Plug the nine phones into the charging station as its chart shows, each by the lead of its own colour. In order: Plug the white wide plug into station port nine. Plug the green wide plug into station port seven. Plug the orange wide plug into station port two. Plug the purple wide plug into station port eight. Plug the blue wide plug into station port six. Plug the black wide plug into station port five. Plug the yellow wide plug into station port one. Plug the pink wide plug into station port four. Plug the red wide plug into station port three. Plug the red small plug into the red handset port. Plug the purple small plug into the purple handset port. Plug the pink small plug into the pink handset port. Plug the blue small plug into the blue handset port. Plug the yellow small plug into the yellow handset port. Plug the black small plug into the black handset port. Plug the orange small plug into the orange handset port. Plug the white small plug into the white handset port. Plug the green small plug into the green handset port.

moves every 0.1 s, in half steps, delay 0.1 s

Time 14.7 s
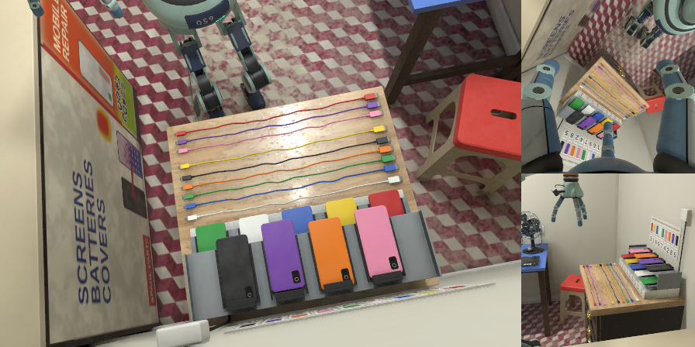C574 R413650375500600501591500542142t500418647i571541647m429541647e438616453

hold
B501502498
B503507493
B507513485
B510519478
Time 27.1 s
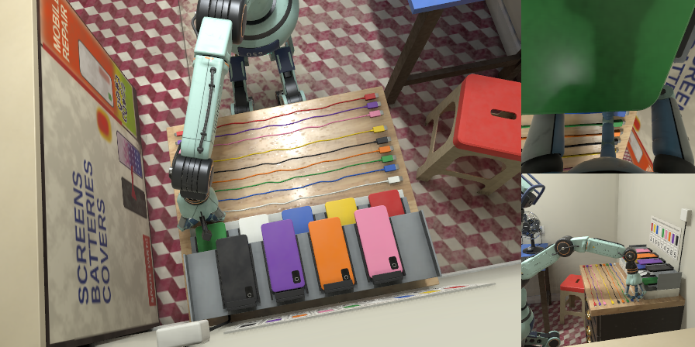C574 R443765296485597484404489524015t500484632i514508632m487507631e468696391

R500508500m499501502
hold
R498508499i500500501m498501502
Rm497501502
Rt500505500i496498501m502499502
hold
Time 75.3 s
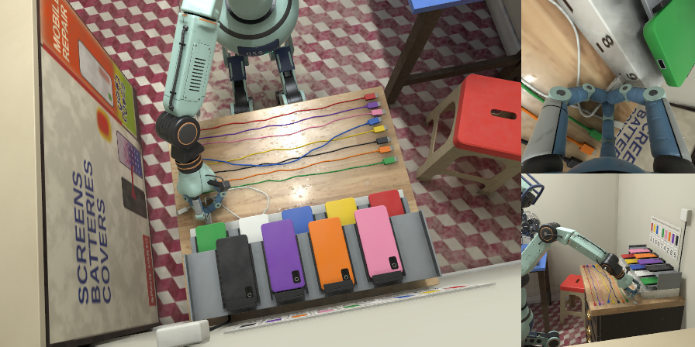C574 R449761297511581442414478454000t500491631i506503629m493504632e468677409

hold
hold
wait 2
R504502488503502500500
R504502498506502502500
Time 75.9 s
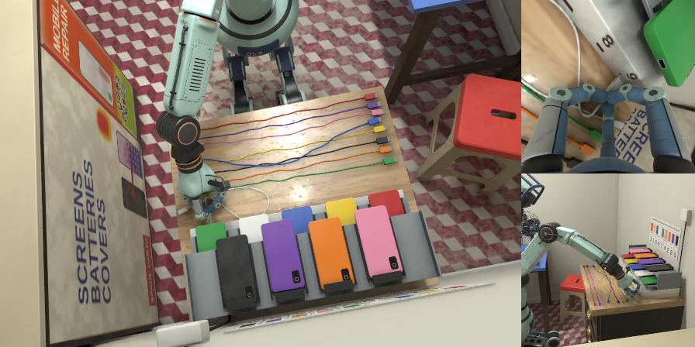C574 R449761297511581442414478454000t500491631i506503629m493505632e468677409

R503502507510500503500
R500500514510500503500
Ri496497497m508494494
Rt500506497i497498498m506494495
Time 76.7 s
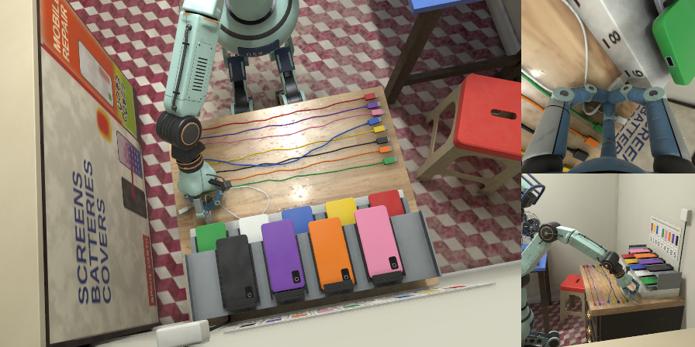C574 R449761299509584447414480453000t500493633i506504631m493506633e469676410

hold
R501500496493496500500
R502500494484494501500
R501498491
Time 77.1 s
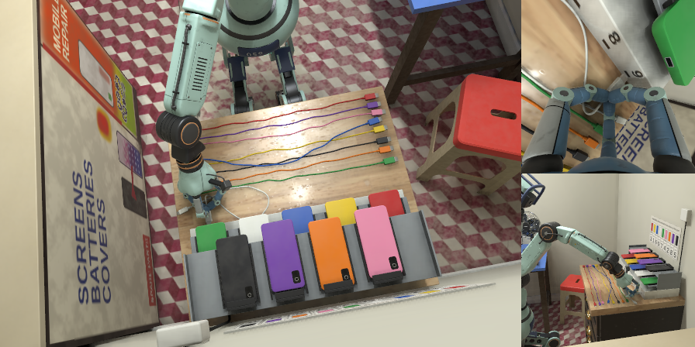C574 R449761299510583446415479452000t500493633i507504631m493506633e468676410

R501498491
R503502490
R501500488497500500500i498498499
R502500484t500506497i497498498m506495495
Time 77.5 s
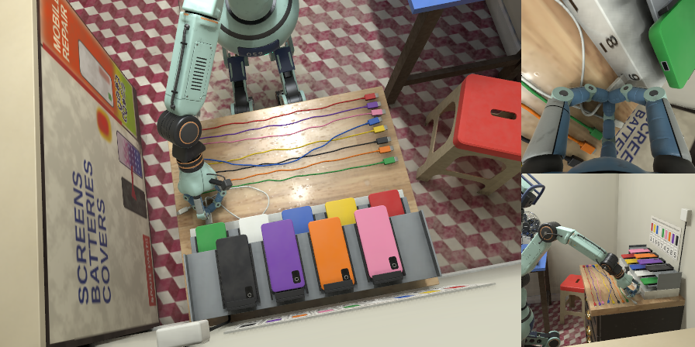C574 R449761298510581442415476452000t500492633i507504631m493506633e468676410

R502500480i496498498m507495495
R503500475t500508496i495498497m508494494
R504500471i495497497m509494494
R505502469t500509495i494497496m510494493
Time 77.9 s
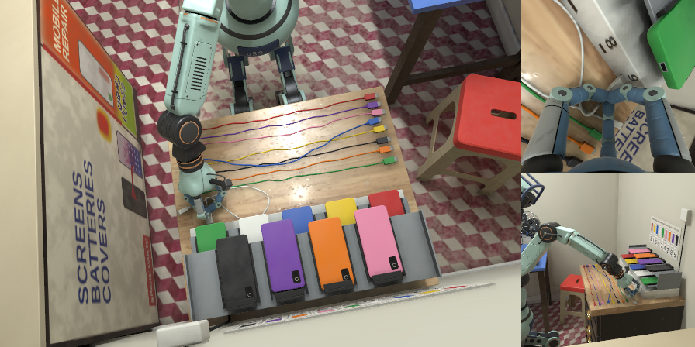C574 R449761297510581442416476452000t500491632i506503630m493505633e468676409

R504504471
R503504478t500510496
R502504484
R503504485
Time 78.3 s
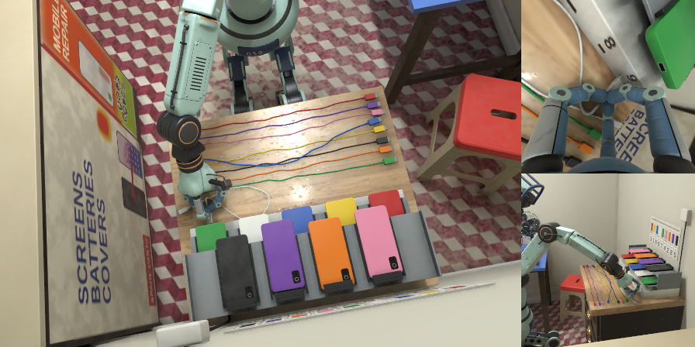C574 R449761297510580441416476452000t500491632i506503630m493504632e468676410

hold
hold
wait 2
R500504490
R498506499
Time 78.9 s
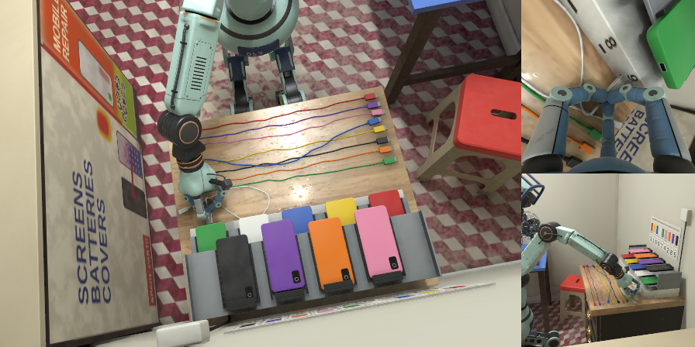C574 R449761297510580441416476452000t500492632i506503630m493505633e469676410

R495508507
R495506511
R496502509t500507495i495497496m508493493
Rt500506496i496497497m507494494
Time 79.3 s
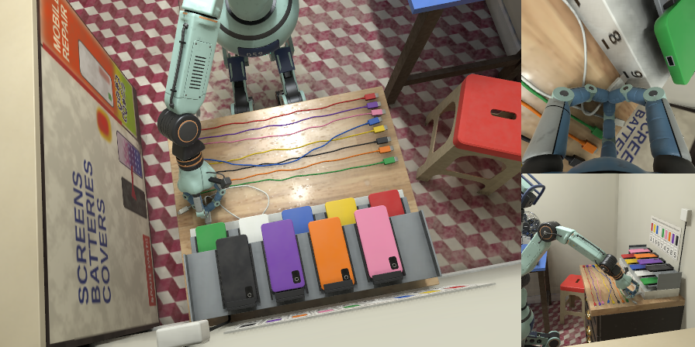C574 R449762299510580441415476453000t500493633i506504631m493506633e469675411

hold
hold
hold
R500502497500498500500
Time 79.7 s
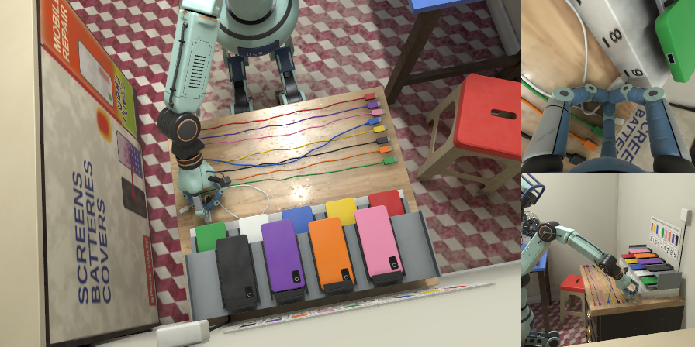C574 R448762299510580441415476453000t500493633i506504631m493506633e468675411

R499502494
R500500493
R502500494
R503500492
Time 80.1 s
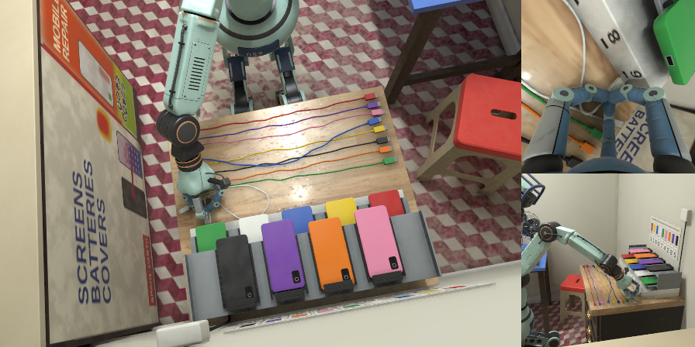C574 R448762298510580441416476452000t500493633i506504631m493506633e468676410

R501500491
R501498488
R502500484t500507495i495497496m509493493
R502500480t500508495i494496496
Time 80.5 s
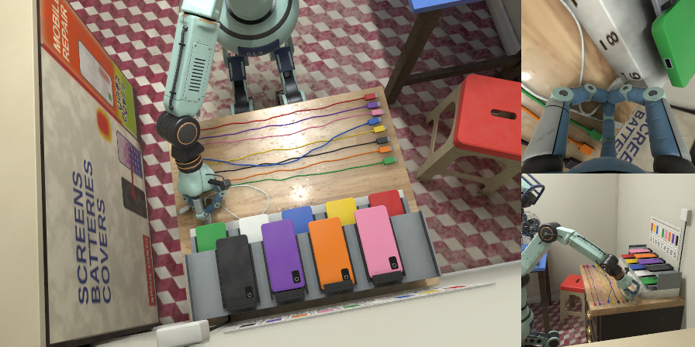C574 R449762297511580441416476452000t500492633i506504631m493505633e468677409

R502502477t500509495i494496495m510493492
R503502472
R503504468
R503504468
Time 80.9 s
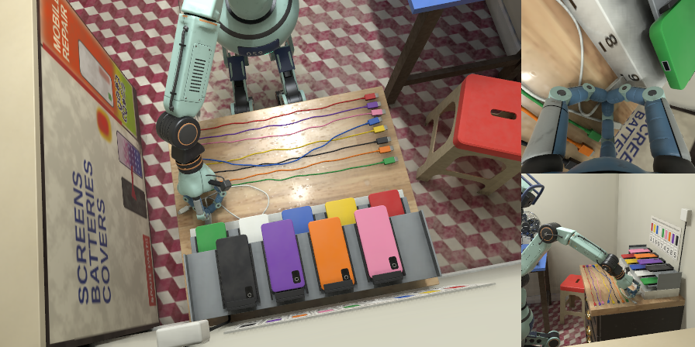C574 R449762297511581442416476451001t500490632i506502630m492503632e468677408

hold
R497504476
R496502482
R496504482
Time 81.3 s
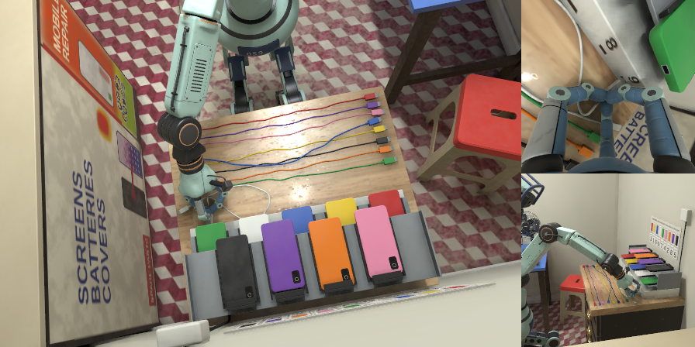C574 R449761297511580442416476451001t500489632i505502630m492502632e468677409

hold
hold
R498504482
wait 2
R496502492
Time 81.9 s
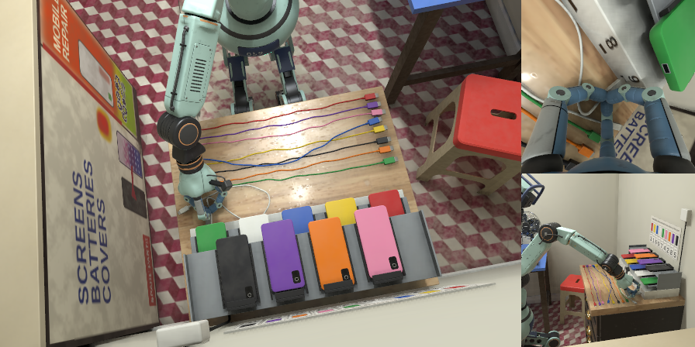C574 R449762297511580442416476451000t500490632i505502630m492503632e468677409

R494502501
R497504508
R498500513
R499498512t500508495i496497496m509494493
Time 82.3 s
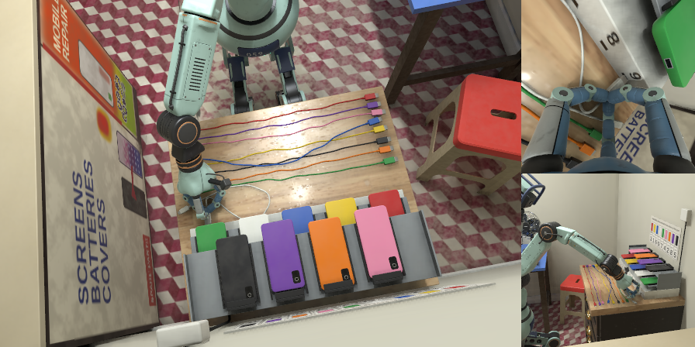C574 R449762299511580441416476452000t500493633i506504631m493505633e468675411

R498500506t500505496i498498498m506495495
Rt500505497i499499499m505496496
hold
hold
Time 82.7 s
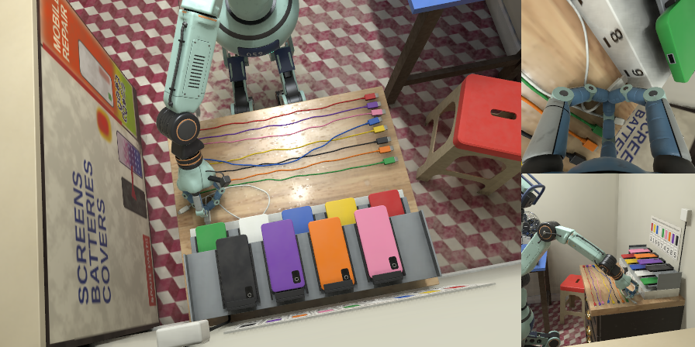C574 R448762299510580441416476452000t500493633i506504631m493506633e468675411

R501500496500494500500
R500500493499490502500
R500500493
R500500493500498500500
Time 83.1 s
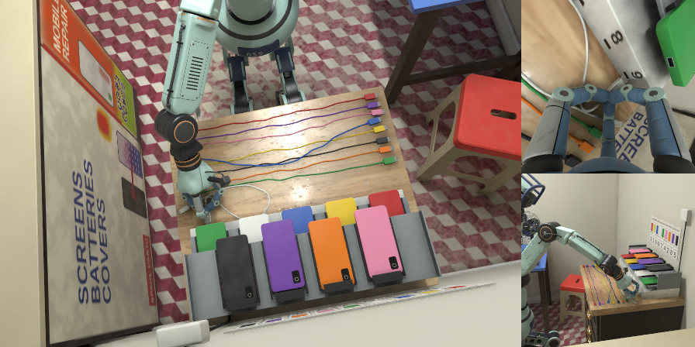C574 R449762298513580441418475448000t500493633i506505631m492506634e468676410

R501500491
R501500491
R501498488m506495496
R502500484i497497498m507495495
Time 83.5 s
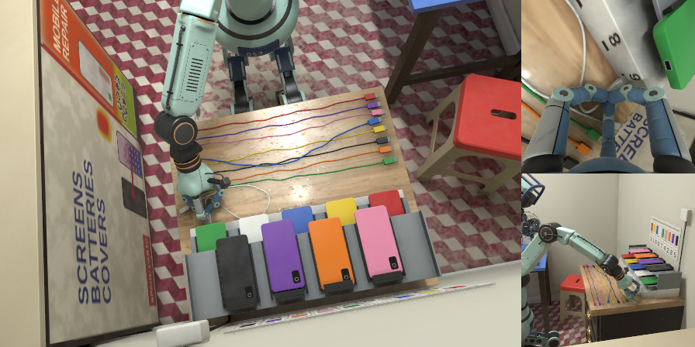C574 R449761297513580442418475448001t500492633i506504631m492505633e467677409

R502502480t500507496i496497497m508495494
R502502477m509495494
R503502472t500509495i495497496m510495493
R503502468t500510495i494497496m511495493
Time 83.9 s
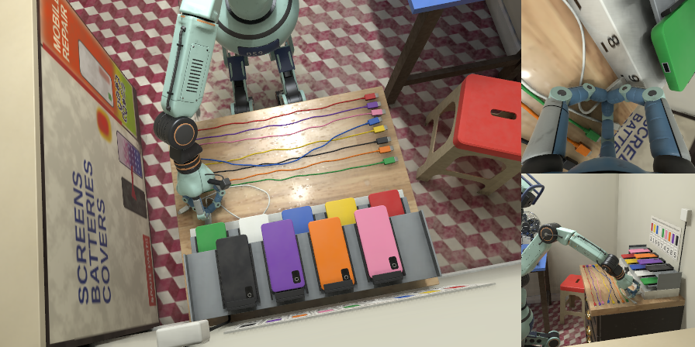C574 R449761297513580442418476448001t500490633i505503630m492503632e467677408

R503504468
R502504470i495498496
R500504476
R498504482
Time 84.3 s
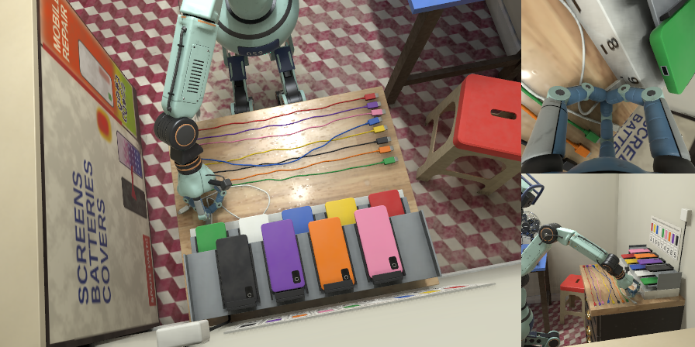C574 R449761297513580442418476448001t500489632i505502630m491502632e467678408

R497504483
hold
hold
hold
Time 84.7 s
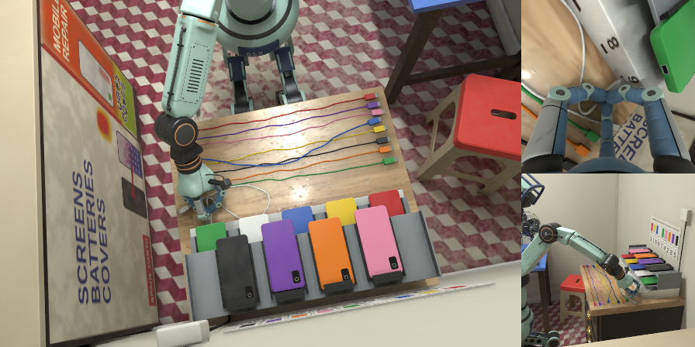C574 R449761297513580442418475448000t500489632i505502630m492503632e467677409

hold
R497504493
R495504504
R495504514
R496502519
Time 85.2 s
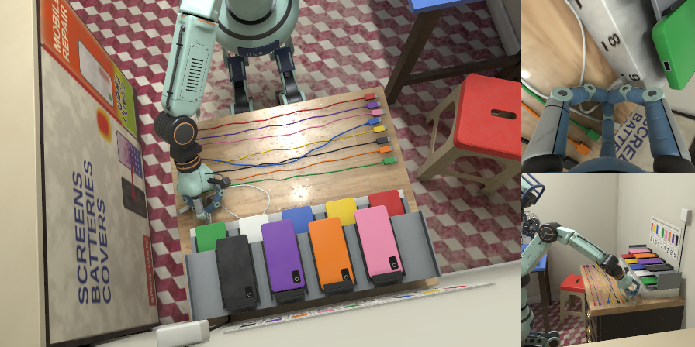C574 R448762298513580441418475448000t500492633i506504631m492505633e468676410

R497500515t500506496i497497497m508494494
hold
R500500500t500505497i498498498m506495495
Ri499498499m505496496
hold
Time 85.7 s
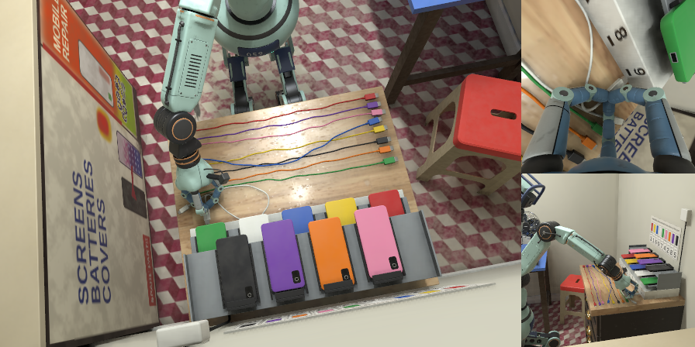C574 R448762300513580441418475448000t500493633i506504631m492506633e468675411

hold
R505500493500498500500
R508500489500494500500
R505502489
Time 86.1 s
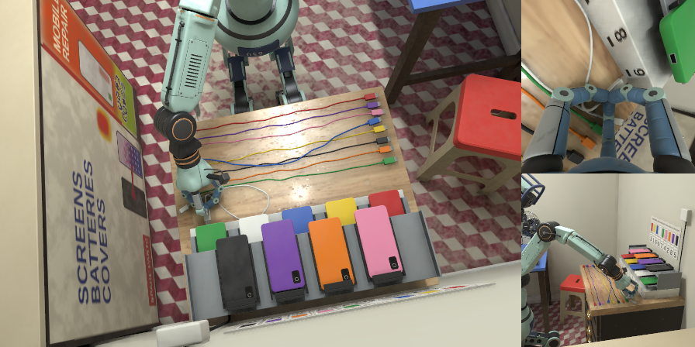C574 R448761300513580442419475447000t500493633i506504631m492506633e468675411

R501500491
R501500491
R501500491
R501500491i498498498m506495496
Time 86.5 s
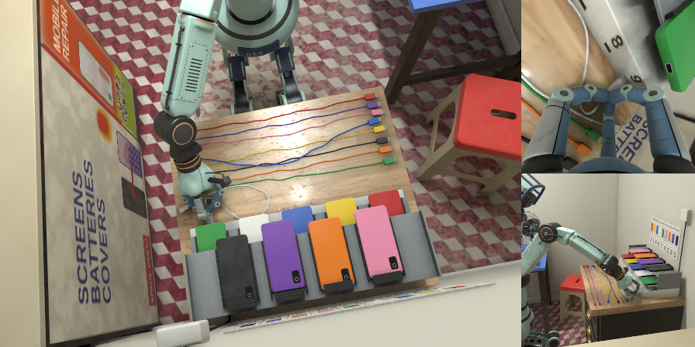C574 R449762298514580442420475446000t500493633i506504631m492506634e467677409

R503500490m507495495
R503500485t500506496i496497497m508494494
R504500481t500507495i496497496m509494493
R502500477t500509495i495497496m510494493
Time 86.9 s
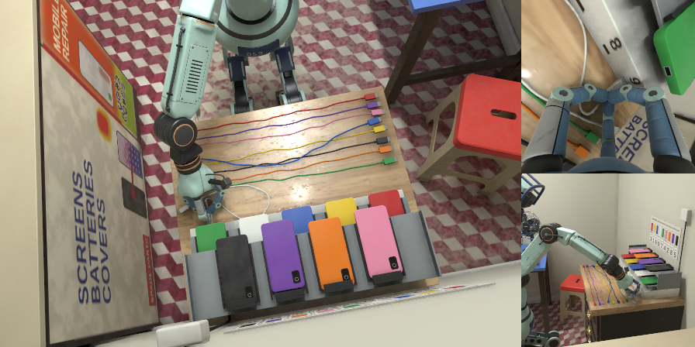C574 R450761296514580442420475446000t500492633i506504631m492505633e467678408

R503502478t500509494i494496495m511494492
R503500482498500499500
hold
R501502491
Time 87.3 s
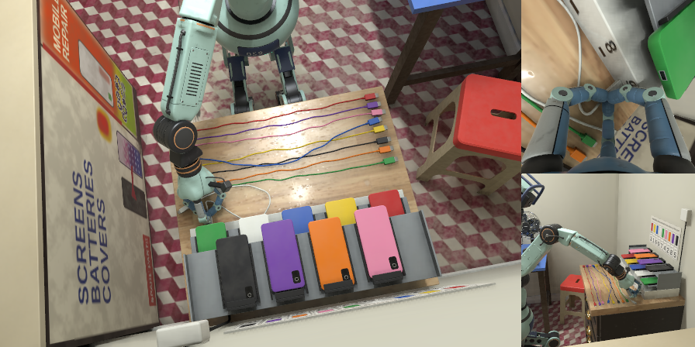C574 R450761295515580442420476446000t500491633i506503631m492505633e467679407

R502502497
R501502498
hold
hold
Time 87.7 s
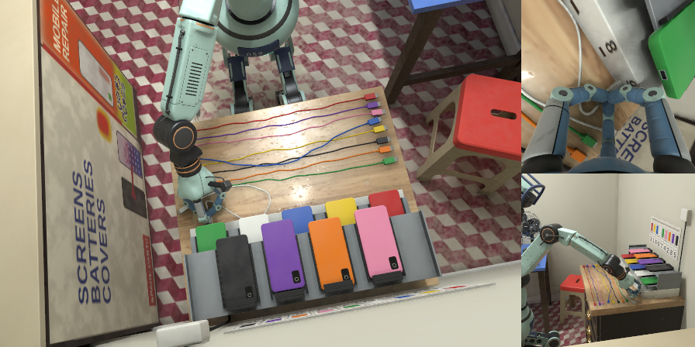C574 R450761295515580442420476446000t500492633i506504631m492505633e467678408

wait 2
Rt500507495i496497496m509494493
Rt500501497i501500498m503497496
Rt500494499i506503501m496501499
Rt500492500i508504502m494503500
Rt500492501m494503501
Rt500496501
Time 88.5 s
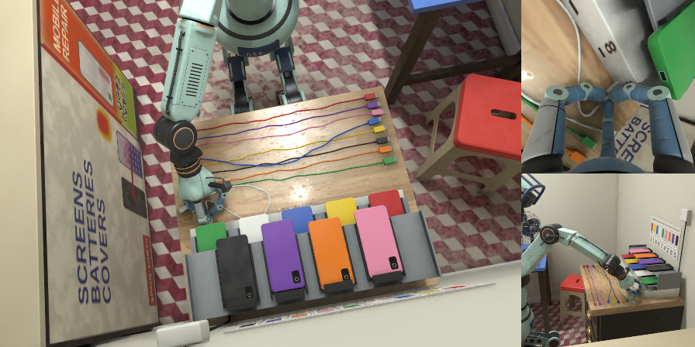C574 R450762295515580442420476446011t500486632i511507631m489507632e467678408

Rt500499500
Ri502501501
hold
Ri502501501
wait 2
R498480513500496500500i503501502
R497458528502492501500
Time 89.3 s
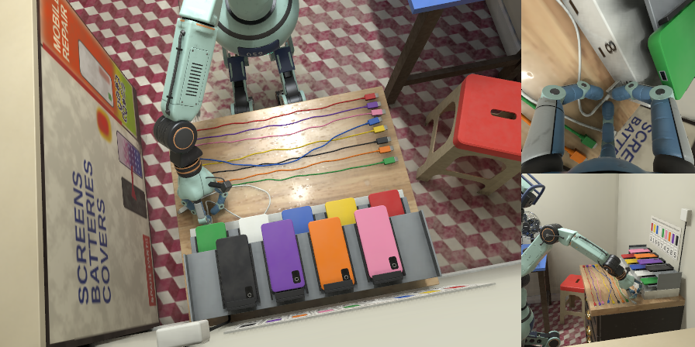C574 R450761295515580442420476445016t500484632i513508632m486508633e467677409

R500448544503480502500i501500500
R507452552505468503500i499500499
R533470543505464506500
R564488531505464506500
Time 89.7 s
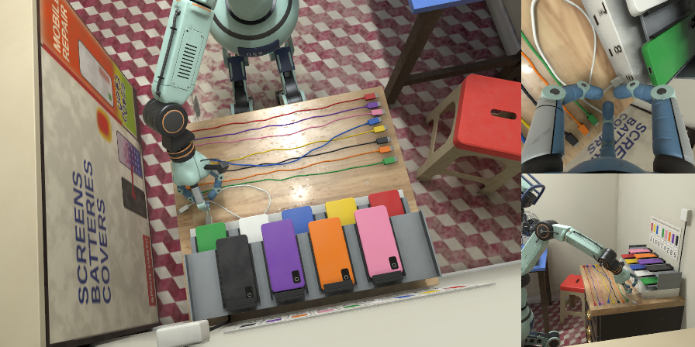C574 R451751305523581447431475432017t500484632i515508633m486508633e468672416

R584498520505464506500
R589504517504464508500
R592506516503464507500
R592504516503464507500
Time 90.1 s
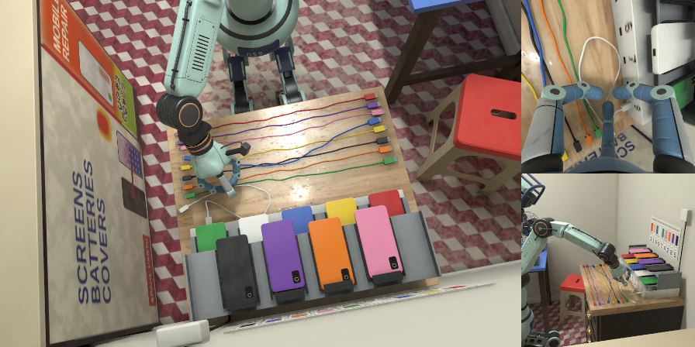C574 R470751310531584457454474415017t500484632i514508633m486508633e473671417

R593504515503462507500
R591504513503464507500
R593506515503464507500
R592506516503464507500
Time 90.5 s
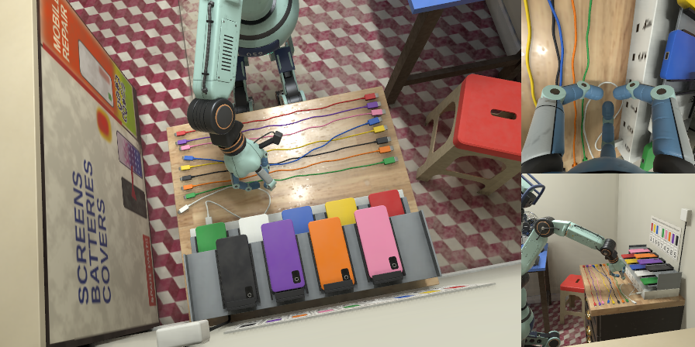C574 R491752313537587468481473406017t500484632i514508633m486508633e478671416

R592504516503464507500
R594504516503464507500
R593504515503464507500
R593506515503464507500
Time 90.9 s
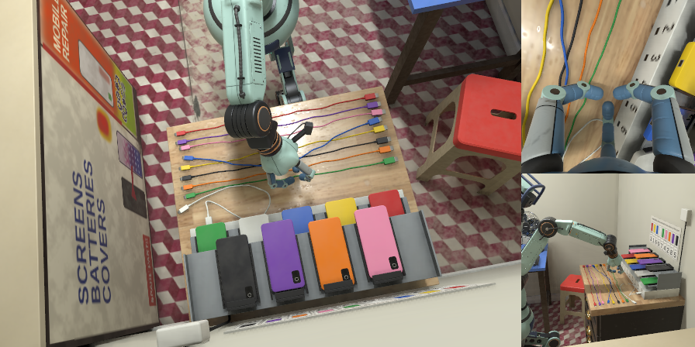C574 R511753317539590480509475404017t500484632i514508633m486508633e483673413

R592506516503464507500
R593506517503464507500
R594504516503464507500
R594504516503464507500
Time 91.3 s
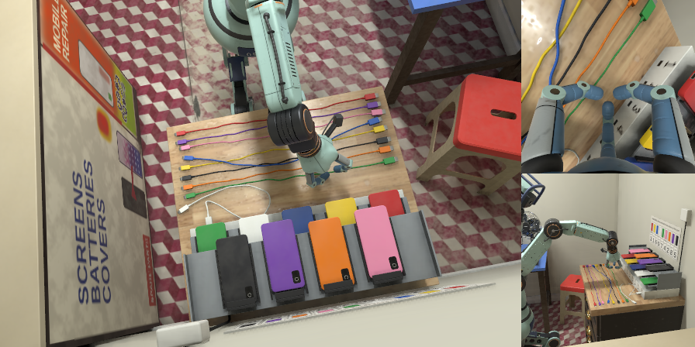C574 R532754321537592493536478409017t500484632i514508633m486508633e491678408

R594506516504464505500
R592506516504464505500
R584504513503468507500
R571504511501472506500
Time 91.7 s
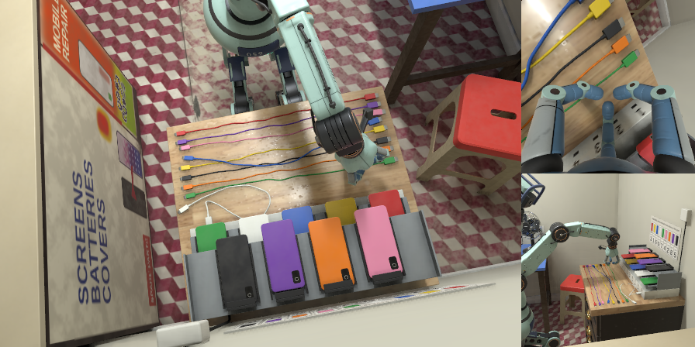C574 R552755325533594505561483422017t500484632i514508633m486508633e501687401

R541502507500484503500
R513502502
hold
R500500500
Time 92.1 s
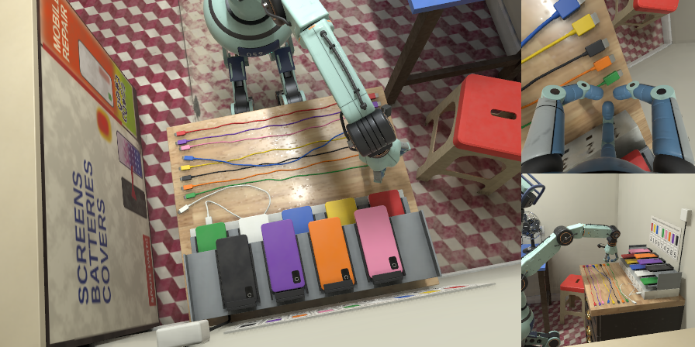C574 R560756326530595508568485429017t500484632i514508633m486508633e504691400

hold
hold
hold
R503518502500496500500
R508534503500494500500
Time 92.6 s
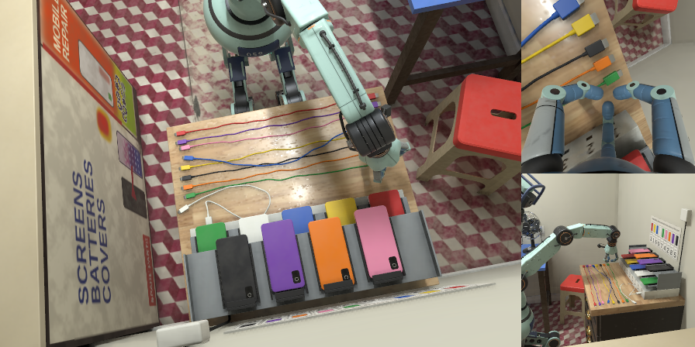C574 R560757326530595508569484429017t500484632i514508633m486508633e505691400

R509540504500494500500
R507538505500494500500
R505530503
R503520500
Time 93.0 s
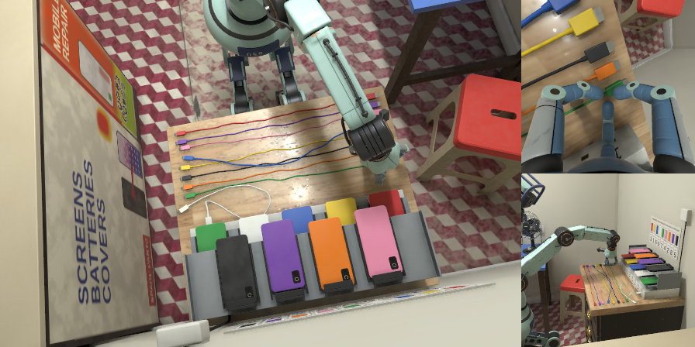C574 R561765327529595510572485432017t500484632i514508633m486508633e506693399

R500510500
hold
hold
Rt500504501i497498501m504497501
hold
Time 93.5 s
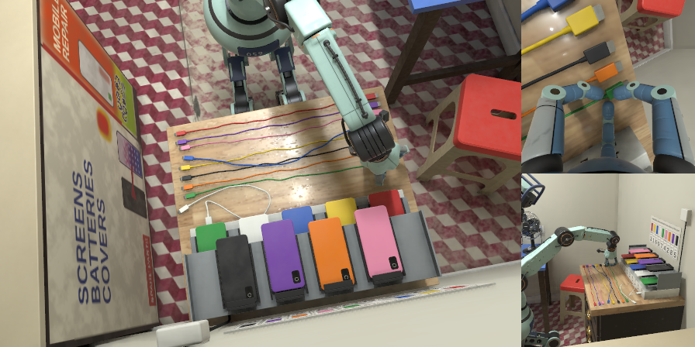C574 R562765327530595509572484432017t500484632i514508632m486508632e506693399

Rt500504500i496498501m504497500
Rt500500499m505497500
Rt500500499i496498500m501500499
Ri500500501m502499498
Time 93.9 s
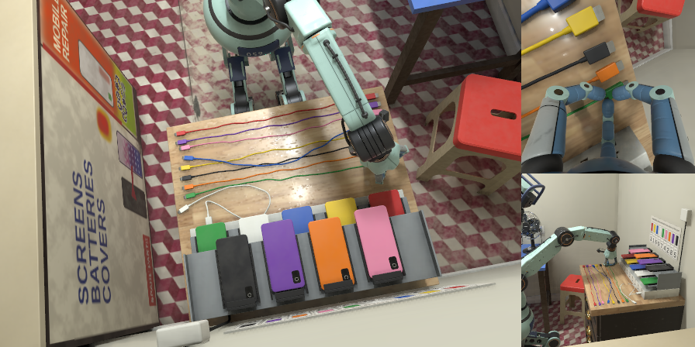C574 R562765327530595509572484432011t500487633i513508632m490506634e506693399

Rt500503498i497498498m505497496
Rt500506497i494497496m508495494
Rt500507496i492495495m510494493
hold
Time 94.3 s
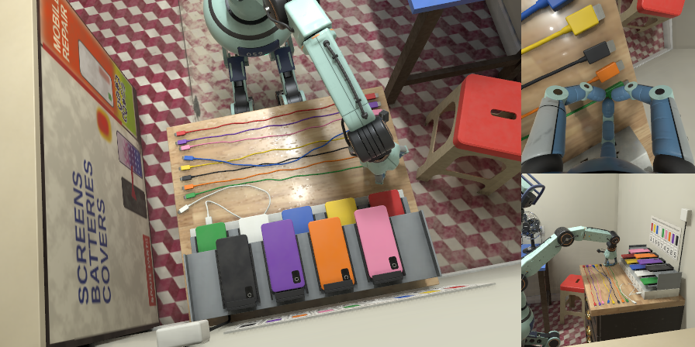C574 R561765327530595510572484432006t500489631i510505629m492505632e506693399

Rt500505497i496498499
hold
R500498500
R500490500t500505498m507495495
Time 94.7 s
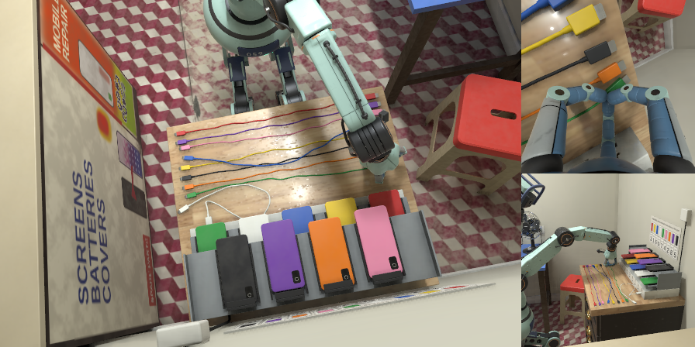C574 R561766327529595510572485432002t500490631i507504628m493504631e506693399

R500474500
R500456500t500503499i499500501m505496497
R500448500t500504498i498499500
R500448500m506496496
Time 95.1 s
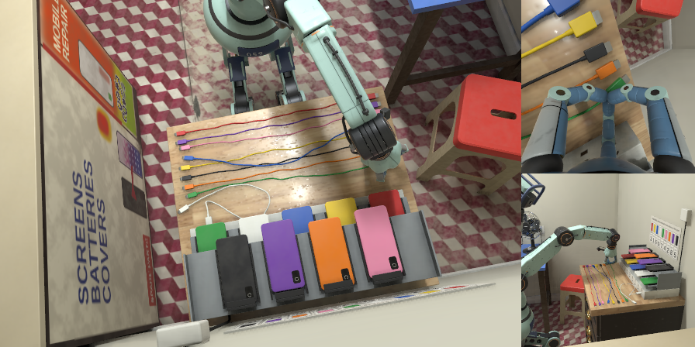C574 R561759327529595510572485432001t500490632i507504629m493505632e505692399

R500462500
R502484501
hold
R500500500
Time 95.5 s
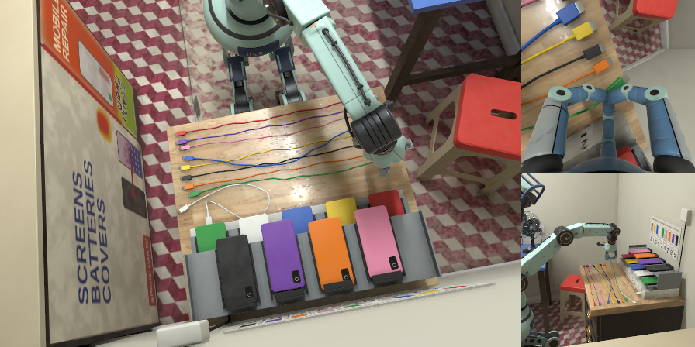C574 R561752327529595509572485432001t500491632i507504629m493505632e506691400

hold
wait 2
R482480497501498498500
R465458494501496498500
R447438492500494497500
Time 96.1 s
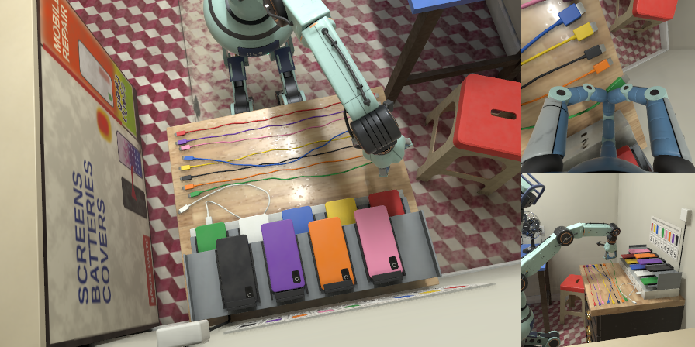C574 R559749327530595510572484433001t500491632i507504629m493505632e504691400

R435432491
R420444488501502498500
R409460487502510497500t500505497i496498498m508495494
R404484486502518497500i497499499m507495495
